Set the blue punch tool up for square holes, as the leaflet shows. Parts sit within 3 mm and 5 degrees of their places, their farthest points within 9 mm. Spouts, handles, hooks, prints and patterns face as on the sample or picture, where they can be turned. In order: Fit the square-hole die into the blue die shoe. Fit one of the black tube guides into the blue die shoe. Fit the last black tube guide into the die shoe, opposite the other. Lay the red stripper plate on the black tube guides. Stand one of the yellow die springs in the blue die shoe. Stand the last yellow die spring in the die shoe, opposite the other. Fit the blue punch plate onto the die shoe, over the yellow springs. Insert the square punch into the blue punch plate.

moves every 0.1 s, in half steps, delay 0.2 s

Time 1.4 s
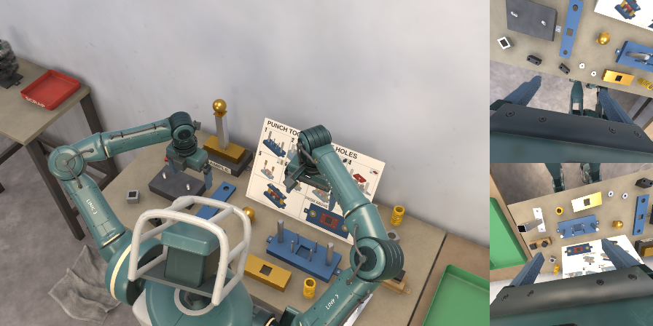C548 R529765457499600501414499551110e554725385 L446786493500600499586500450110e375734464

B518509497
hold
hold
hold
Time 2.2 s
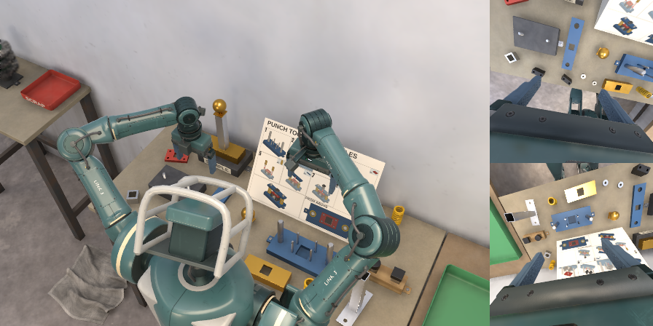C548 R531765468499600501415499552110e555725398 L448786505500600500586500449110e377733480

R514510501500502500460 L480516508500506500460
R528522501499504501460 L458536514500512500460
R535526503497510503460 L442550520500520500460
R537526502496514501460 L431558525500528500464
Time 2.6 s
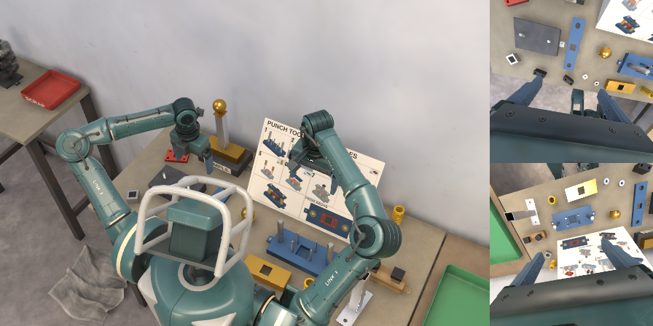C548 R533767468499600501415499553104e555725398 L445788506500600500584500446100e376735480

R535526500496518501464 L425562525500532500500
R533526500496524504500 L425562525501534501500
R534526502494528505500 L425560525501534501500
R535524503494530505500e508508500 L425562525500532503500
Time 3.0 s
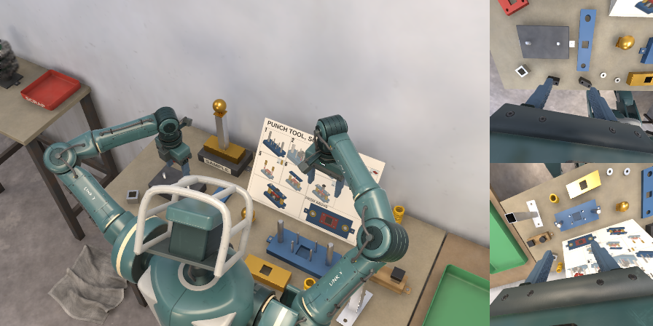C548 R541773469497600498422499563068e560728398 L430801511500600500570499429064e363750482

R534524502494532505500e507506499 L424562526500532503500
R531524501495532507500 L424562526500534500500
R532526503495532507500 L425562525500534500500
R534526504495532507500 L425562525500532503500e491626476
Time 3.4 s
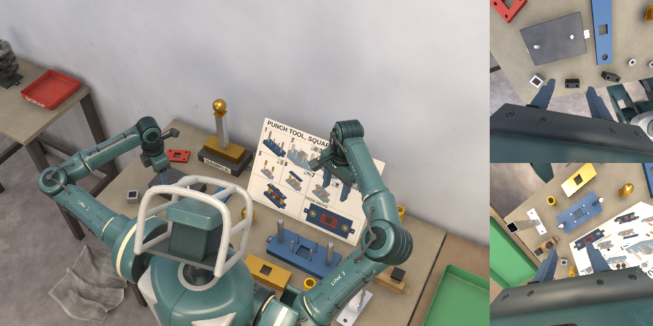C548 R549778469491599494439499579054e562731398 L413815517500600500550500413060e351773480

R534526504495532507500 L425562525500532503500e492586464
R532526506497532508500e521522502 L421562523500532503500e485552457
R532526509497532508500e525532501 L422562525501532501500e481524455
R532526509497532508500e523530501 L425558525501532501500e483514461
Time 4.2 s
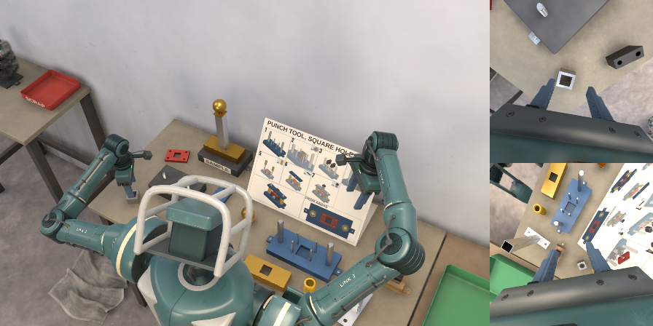C548 R562789471477597496482499598054e571740398 L384840528501600500507500400060e345806466

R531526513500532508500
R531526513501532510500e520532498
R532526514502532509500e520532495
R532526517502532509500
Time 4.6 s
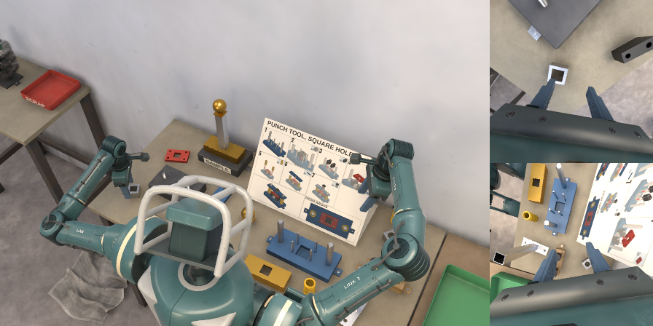C548 R570796474469595503510500599054e575746398 L381842529500600500503500400060e345807465

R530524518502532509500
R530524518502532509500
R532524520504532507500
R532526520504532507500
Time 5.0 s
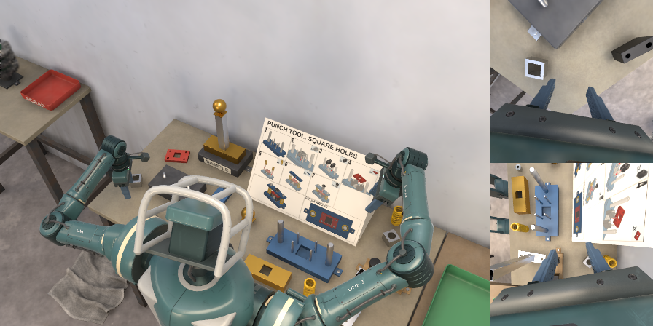C548 R577802477465593513535500594054e578752398 L381842529500600500503500400060e345807465

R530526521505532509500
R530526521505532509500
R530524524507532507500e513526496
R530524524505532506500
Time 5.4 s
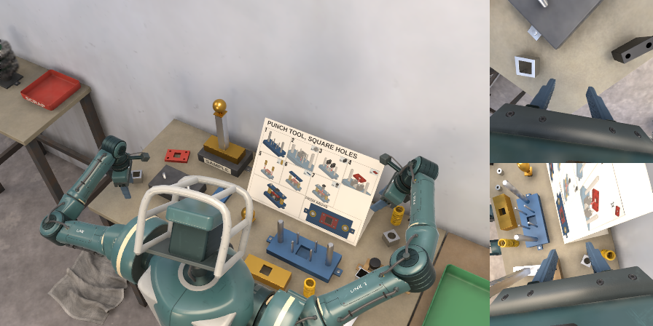C548 R583807481464590524554500584054e580756397 L381842529500600500503500400060e345807465

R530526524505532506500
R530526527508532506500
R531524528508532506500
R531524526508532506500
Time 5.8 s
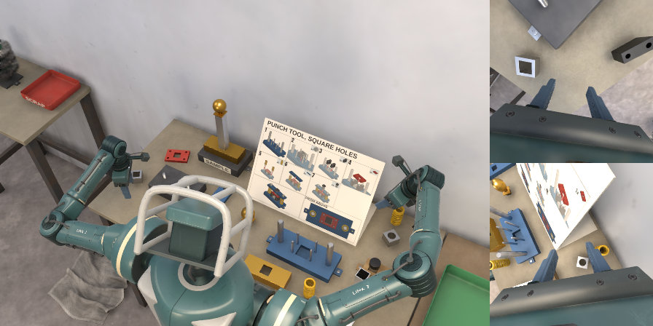C548 R591813487467586538575500566054e583761396 L381842529500600500503500400060e345807465

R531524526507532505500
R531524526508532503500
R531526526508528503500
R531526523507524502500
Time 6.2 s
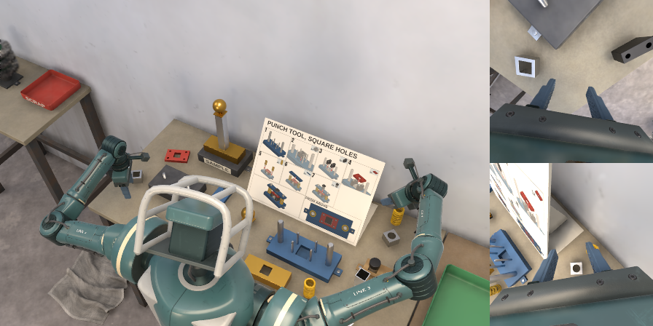C548 R598819493475583550589500545054e584765397 L381842529500600500503500400060e345807465

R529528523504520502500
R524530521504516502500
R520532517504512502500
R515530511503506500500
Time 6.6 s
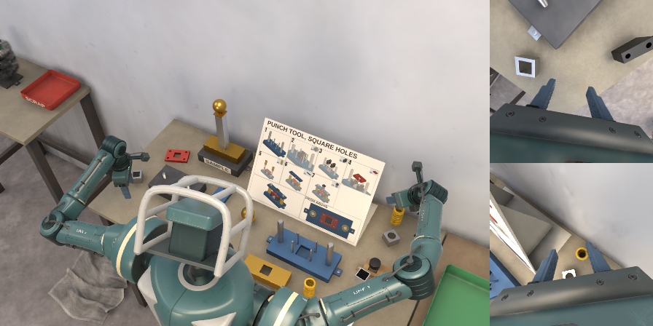C548 R605825498483580558596500529054e584768398 L381842529500600500503500400060e345807465

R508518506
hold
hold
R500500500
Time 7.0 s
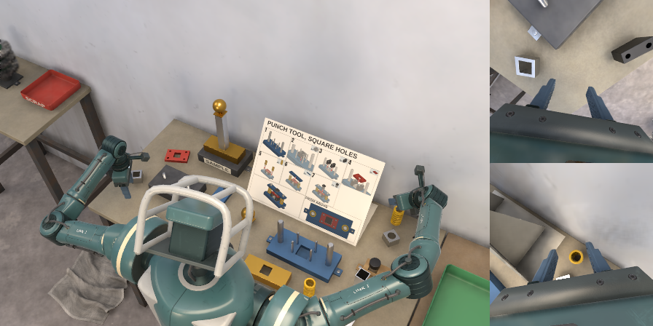C548 R608830500485579560597500525054e584772401 L381842529500600500503500400060e345807465

L500496503
L501484513
L500470530500498500500
L500464554
L499466574500498500500
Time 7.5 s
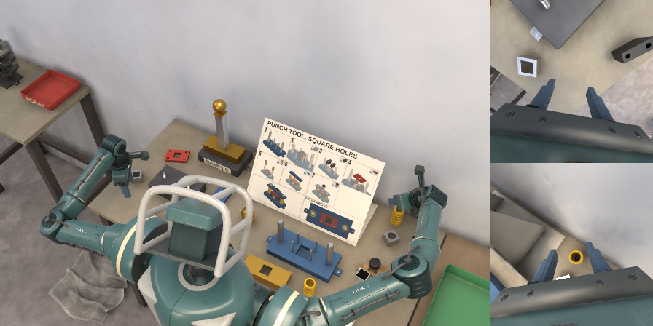C548 R608830500485579560597500525054e584772401 L381840530500600500503500400060e345805466

L501482578500498500500
L501500572500496500500
L497532557
L498558540
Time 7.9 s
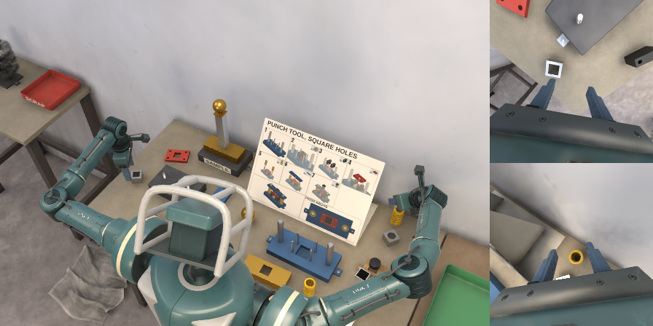C548 R608830500485579560597500525054e584772401 L381834544500600500505500400060e348789477

L499572523
L501570510501498501500
L500554503
L500534500501500499460
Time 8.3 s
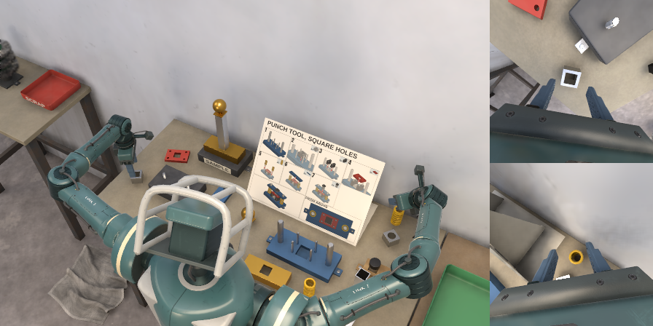C548 R608830500485579560597500525054e584772401 L381844554500600499506499400060e354777485

L500518500501500499460
L500508500500500500460
L500502500500500500460
L500500500500500500490
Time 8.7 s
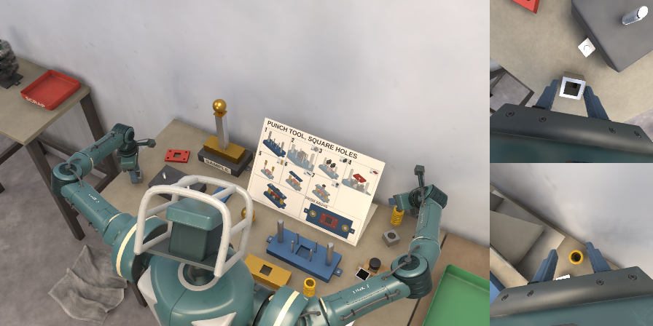C548 R608830500485579560597500525054e584772401 L381853554500600500507500400049e356777486

L500500500500500500490
L500500500500500500490
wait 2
L500480497
L502460496500502500500
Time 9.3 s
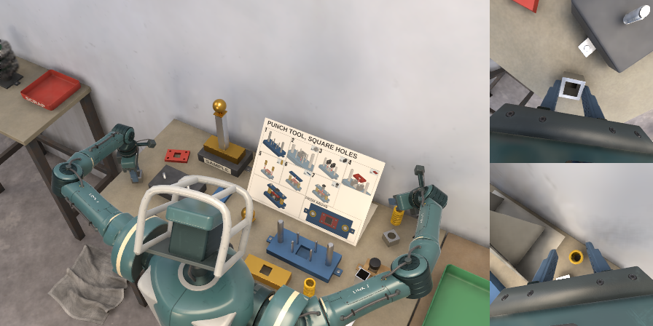C548 R608830500485579560597500525054e584772401 L381853554500600500507500400039e356777487

L505446487500504500500
L507446475500506500500
L508456461500508500500
L511470450500508500500
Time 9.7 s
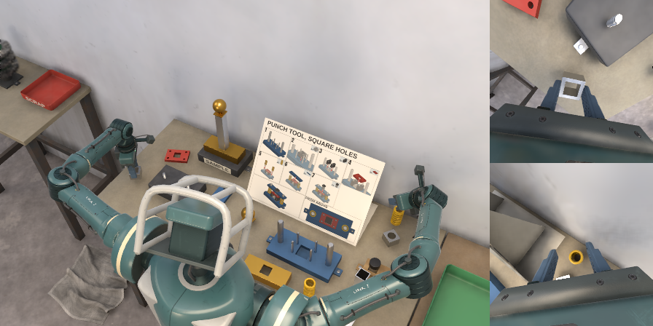C548 R608830500485579560597500525054e584772401 L382846552500600500506500400039e354778484

L509484451500508500500
L508492461499506499500e487544474
L504498478499504499500e494516487
L500500492
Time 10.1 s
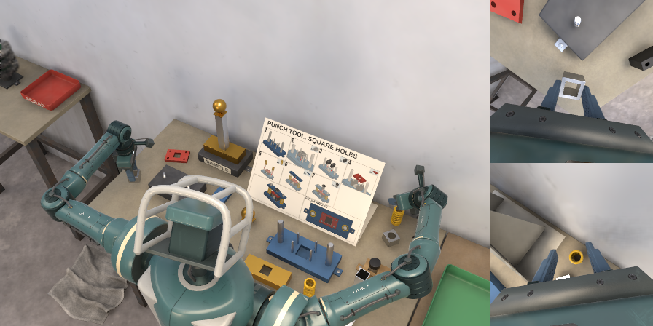C548 R608830500485579560597500525054e584772401 L383839543500600501500501400039e348791476

hold
hold
hold
Le503506503
L501500499e504518502
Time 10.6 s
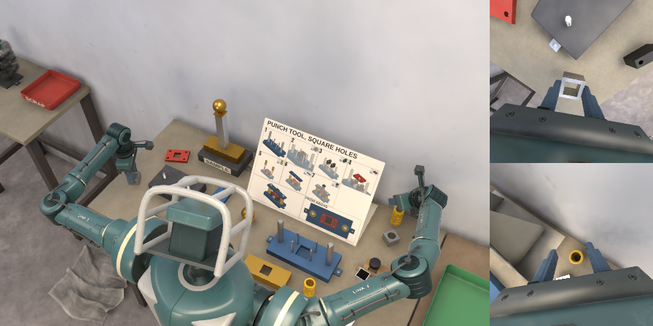C548 R608830500485579560597500525054e584772401 L384839540500600500498500400039e347794474

Le506524503
Le507530502
Le511536506
L501498501e514540506
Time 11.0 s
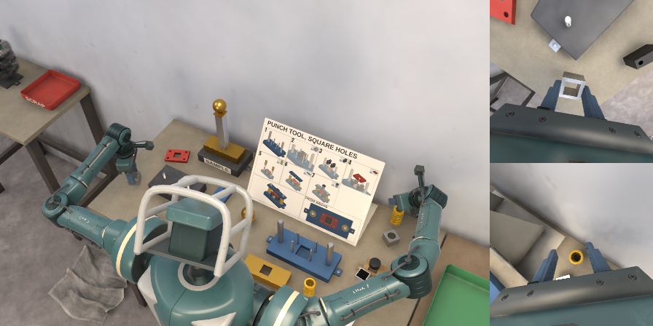C548 R608830500485579560597500525054e584772401 L384839540500600500498500400039e348797475

Le518544508
L501498499499500501500e521546508
L501500499e524546508
Le515530505
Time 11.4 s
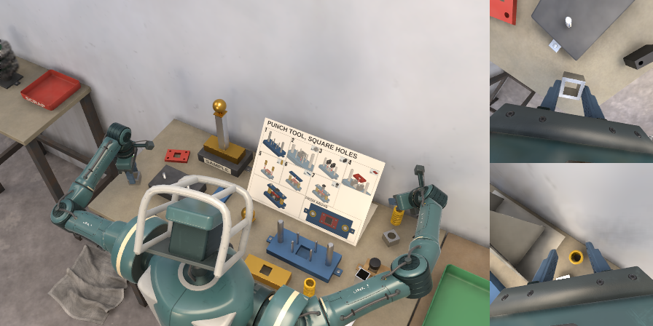C548 R608830500485579560597500525054e584772401 L384839540500600500498500400039e351806476

hold
hold
hold
hold
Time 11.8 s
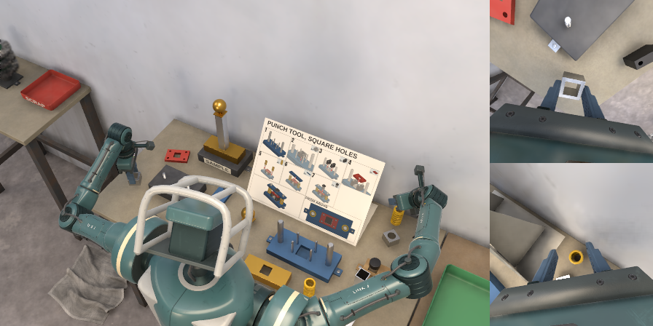C548 R608830500485579560597500525054e584772401 L384839540500600500498500400039e354812477

L525494488500502500500e493486498
L549490477501504499500e485464498
L572486467501506499500e482448501
L588484457500508500500e491444514
L593484456499510499500e506460524
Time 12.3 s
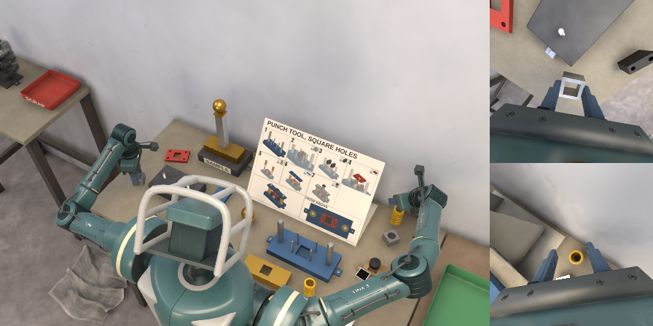C548 R608830500485579560597500525054e584772401 L389838537500600500496500400039e352809477

L591484458499510499500
L593482456499510499500e532510538
L596482454499512499500e550540546
R500500500 L598482454500514500500e567550553
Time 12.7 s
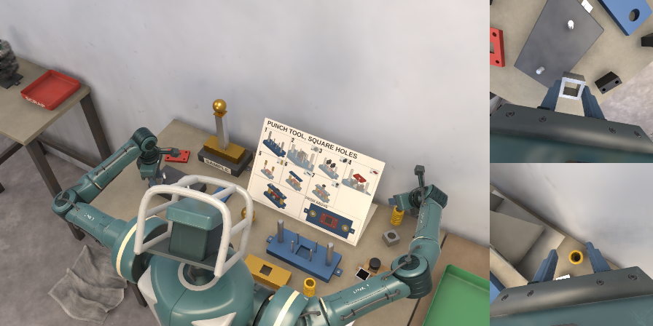C548 R608830500485579560597500525054e584772401 L408835528499600500490500401039e353800481

L600482455500514500500e565524554
L598482454500512497500e564496553
L597480452500512497500e567486553
L597480455499512499500e575482553
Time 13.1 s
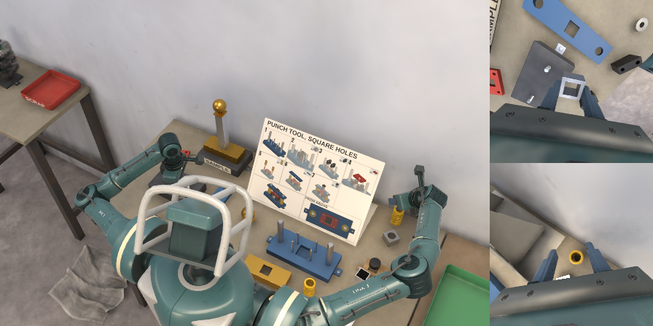C548 R608830500485579560597500525054e584772401 L430831517499600500480500402039e366808492

L597478455499512499500e584476551
L597474455500512500500e588474547
L594472455500512500500e596474540
L594470455499512499500e599476532
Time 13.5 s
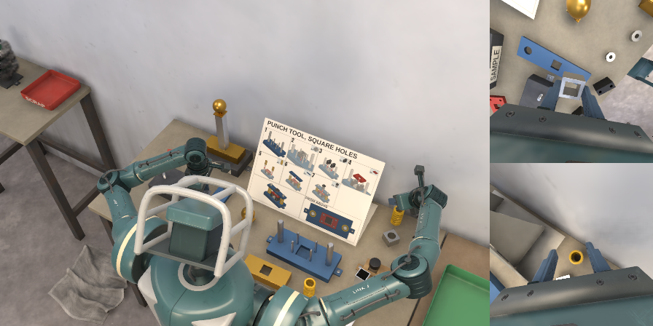C548 R608830500485579560597500525054e584772401 L451827507500600500471500404039e383804504

L596468456499512499500e601472525
L596468456499512499500e601470516
L593466456501512499500e606468506
L593468456501512499500e595452500
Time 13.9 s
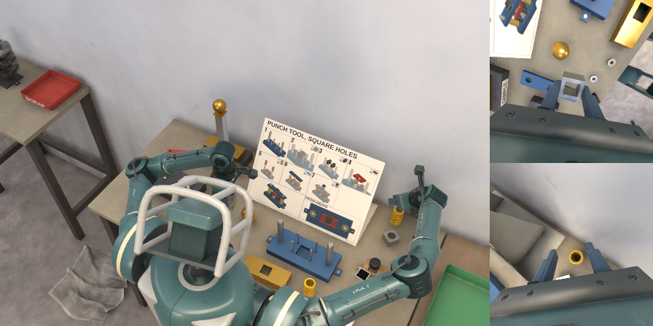C548 R608830500485579560597500525054e584772401 L472821496499600499462499407039e406798511

L594472455499512499500e587430494
L594478455499512499500e581420485
L596486454499510499500e579420477
L596492451500508497500e579432468
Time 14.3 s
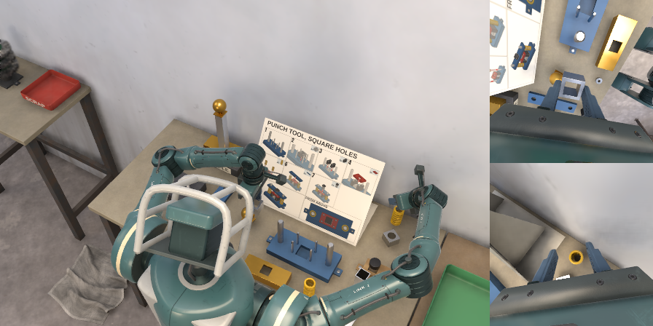C548 R608830500485579560597500525054e584772401 L493814486499600499454499411039e428787511

L594498452501506499500e584462461
L593506453e587488456
L590516453e580502454
L567540466e558518466
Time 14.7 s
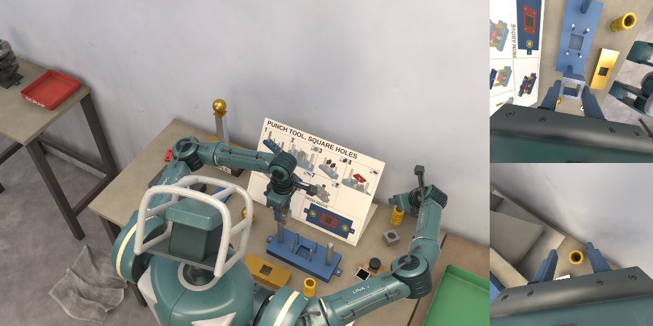C548 R608830500485579560597500525054e584772401 L514813475499600500448499414039e447773504

L539566481e529534484
L519566494e509536498
L506548500499500499500e500524503
L500526500e496512504
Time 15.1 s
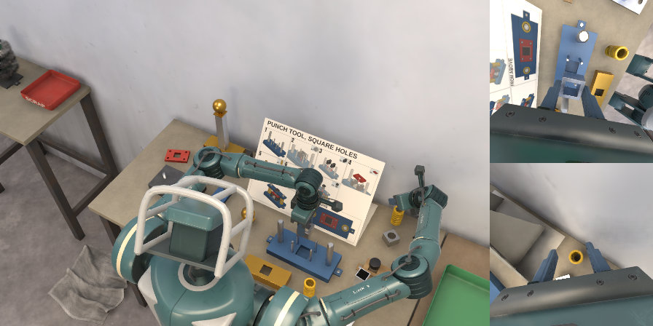C548 R608830500485579560597500525054e584772401 L529821467499600500448499415039e460776496

Le497508503
hold
hold
L496518501
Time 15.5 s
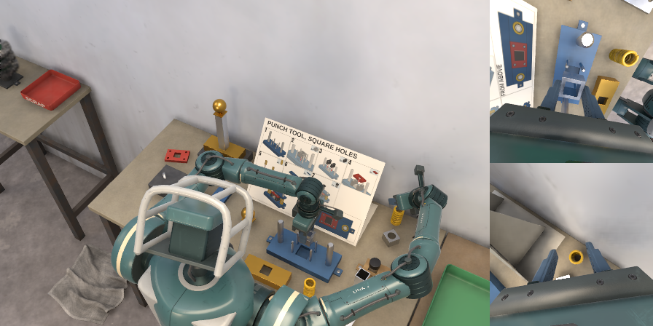C548 R608830500485579560597500525054e584772401 L529829467500600499448499415039e460780497

L492540500
L493560501
L497568500
L500556500
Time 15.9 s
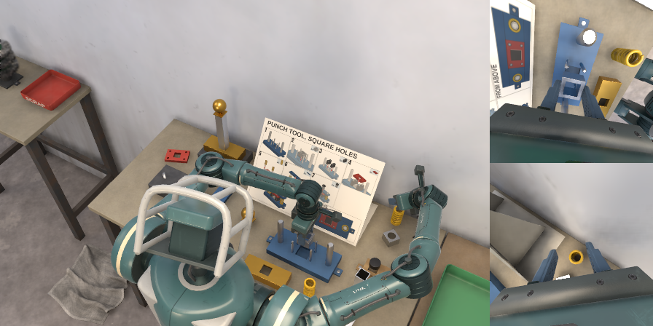C548 R608830500485579560597500525054e584772401 L529831467500600499448499414039e460783497

L500538500
L500518500
hold
L500498500500502500500
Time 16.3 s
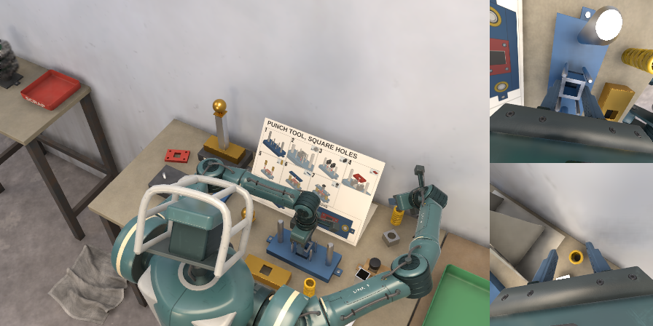C548 R608830500485579560597500525054e584772401 L528845468500600499448499414039e459790497

hold
hold
L500500500
L500504500500498500500
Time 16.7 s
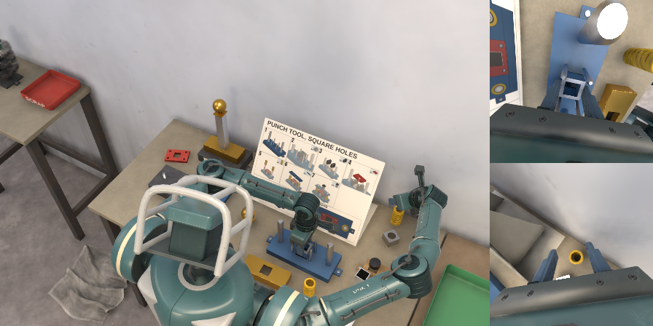C548 R608830500485579560597500525054e584772401 L528846468500600499447499415039e459790497

L500510500
L500514500
L500520500e500504500
L501528499
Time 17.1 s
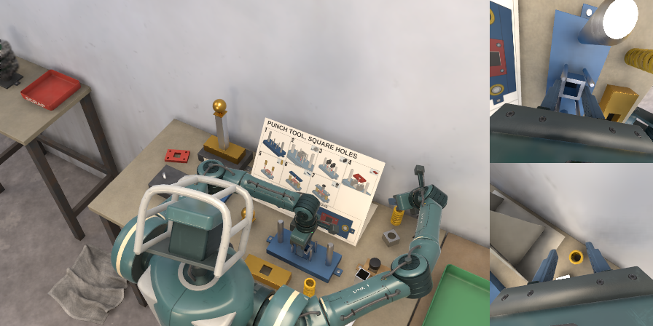C548 R608830500485579560597500525054e584772401 L528847468500600499448499414039e459791497

hold
L501502499
hold
hold
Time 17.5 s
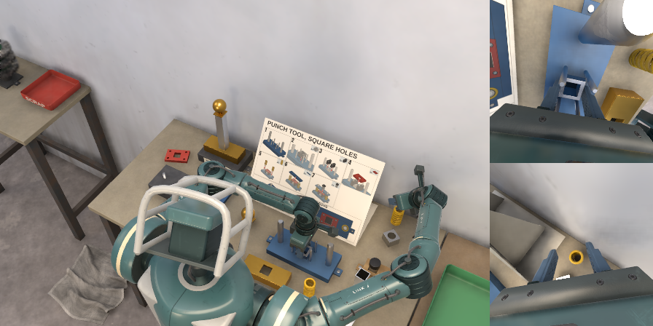C548 R608830500485579560597500525054e584772401 L528851468500600499448499414039e459792497

L501504499499500499512
hold
hold
hold
L499486501
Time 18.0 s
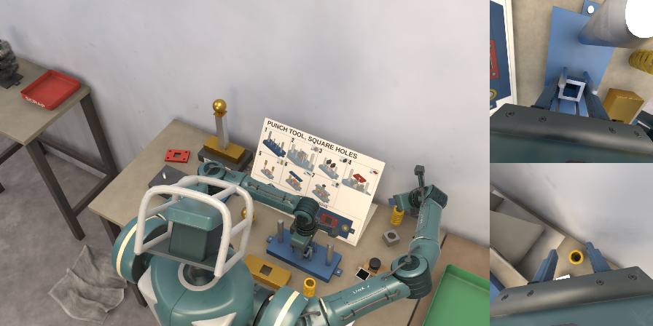C548 R608830500485579560597500525054e584772401 L528852467500600499448499414051e459792497

L499462501
L499436501
L499416501500498500500
L481420509501494501525
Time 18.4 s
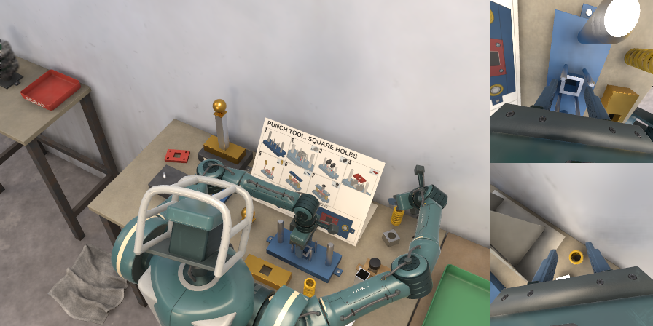C548 R608830500485579560597500525054e584772401 L528846468500600499448499414051e459790498

L452442522501486501500e461464525
L429468535500478500500
L414488543499474499500
L407500547499470501500
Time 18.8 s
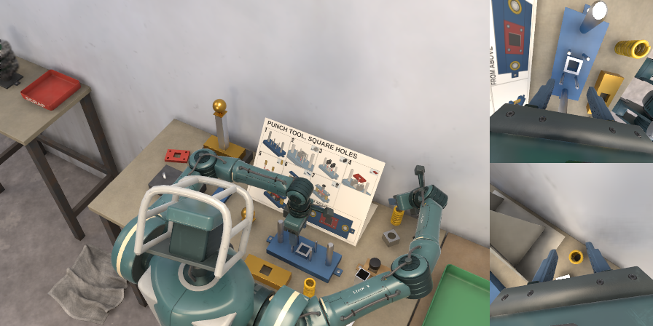C548 R608830500485579560597500525054e584772401 L521831471500600500455500411067e455782501

L404506546499468501500
L403510545500468500500e397504526
L404510544501468501500e397498518
L403508542500466503500
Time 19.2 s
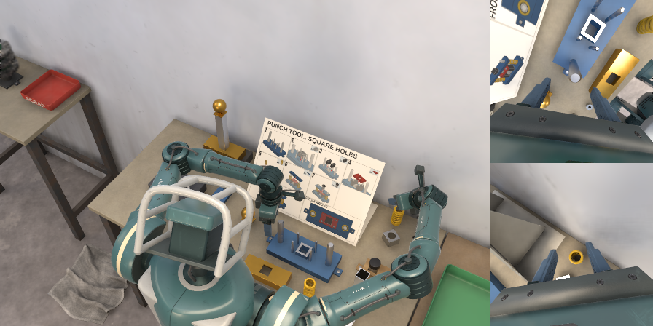C548 R608830500485579560597500525054e584772401 L500831481501600499477499403076e434783510

R500500500500502500500 L403508539499466501500
L402508535500468500500
L399508532501468501500
L398508528500468503500
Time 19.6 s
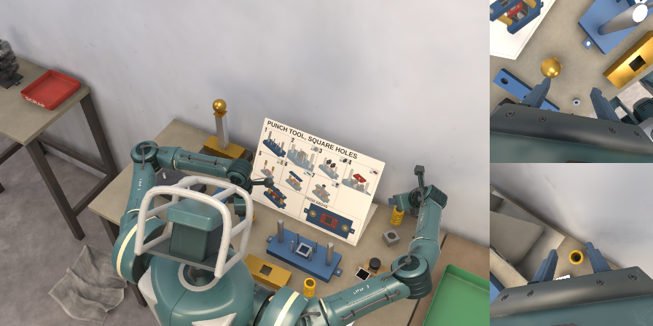C548 R608830500485579560597500524054e584772401 L479833490501600499503499400076e410784512

L398508525499468501500
L397508521500468500500e392496452
L396508519501468501500
L396508516501468501500
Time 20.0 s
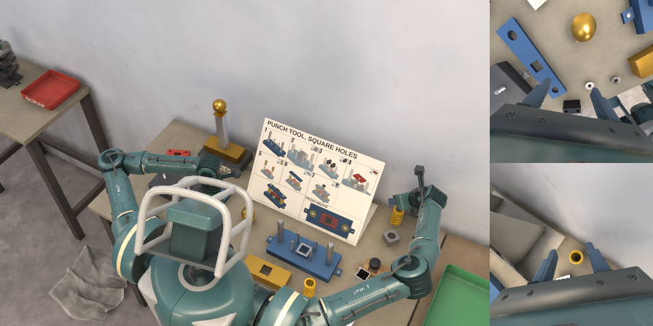C548 R608830500485579560597500524054e584772401 L456834497501600499527499404076e385785507

L395508512499468501500
L395506509499468501500
L395508509500468503500
L395508509501470501500
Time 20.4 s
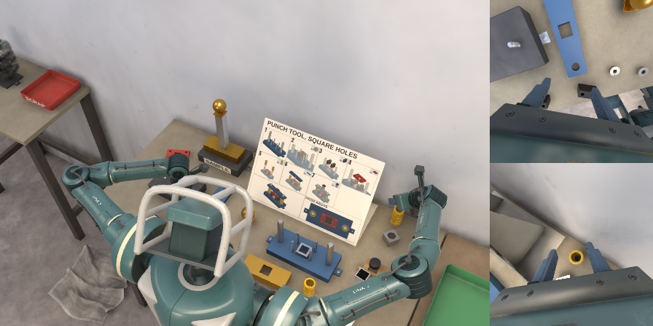C548 R608830500485579560597500524054e584772401 L433836500501600500550499414076e361785492

L396508508500472500500
L411506506500478500500
L432504505500486503500
L457502504500492503500e485504465
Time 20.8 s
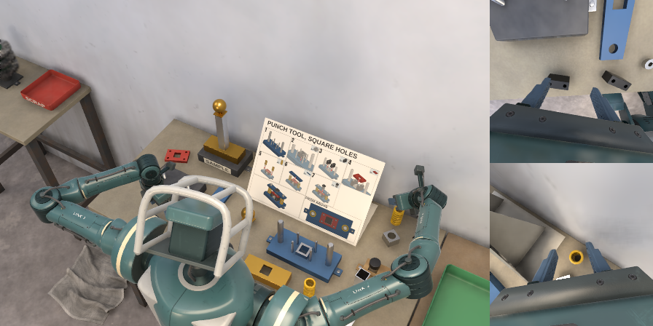C548 R608830500485579560597500524054e584772401 L410838502501600500568499427076e344784470

L483502502
hold
L500500500500500500500
hold
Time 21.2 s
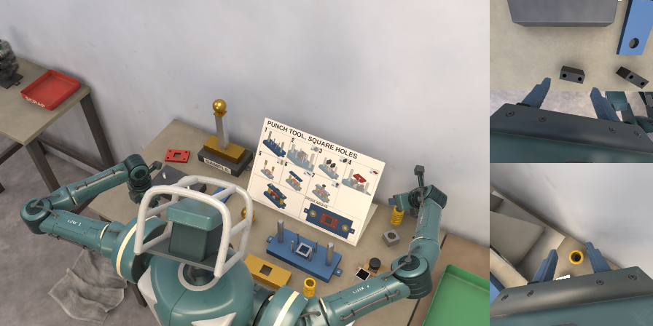C548 R608830500485579560597500524054e584772401 L402838503500600500572500431076e340784461

hold
L501514501
L504530502
L506542503
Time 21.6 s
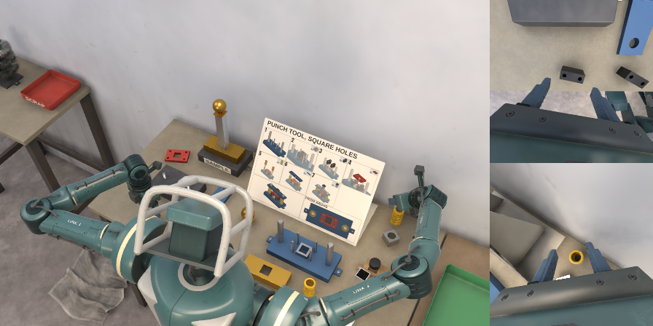C548 R608830500485579560597500524054e584772401 L402839503500600500572500431076e340784461

L504546504
L501538501
L500526500500500500460
L500514500500500500460
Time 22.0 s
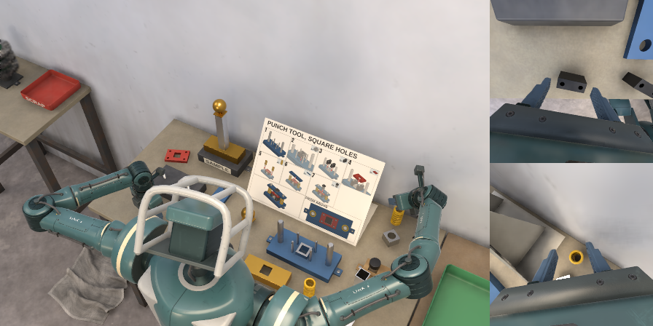C548 R608830500485579560597500524054e584772401 L403848503500600500572500431076e341784463

L500506500500500500460
L500502500500500500460
L500500500500500500460
L500500500500500500490
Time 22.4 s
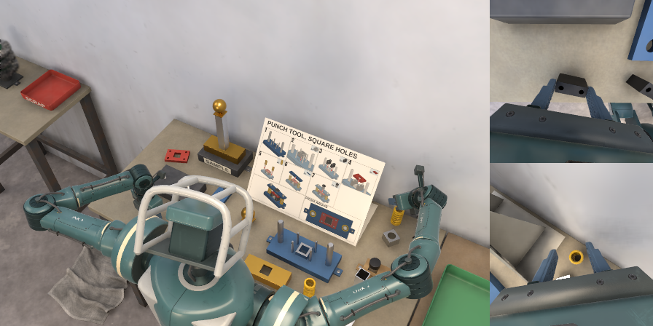C548 R608830500485579560597500524054e584772401 L403850503500600500572500431058e341784463

L500500500500500500490
L500500500500500500490
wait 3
L506478497
L517454495500502500500
L543442488500506500500
L570440479500510500500
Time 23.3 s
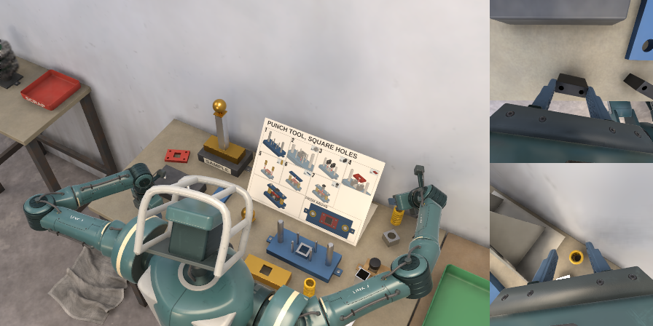C548 R608830500485579560597500524054e584772401 L404847503500600500572500431056e341784463

L587450477500518500500
L595462473500524500500
L596468472499526499500
Re500500500 L596468472499528499500e576492590
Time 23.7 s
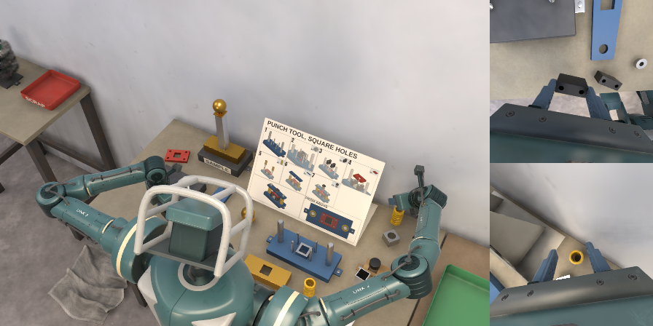C548 R608830500485579560597500524054e584772401 L420836498499600500564500423056e347785475

L596468472500528500500
L596468472501528499500
L596470472499530499500
L596470472500530500500
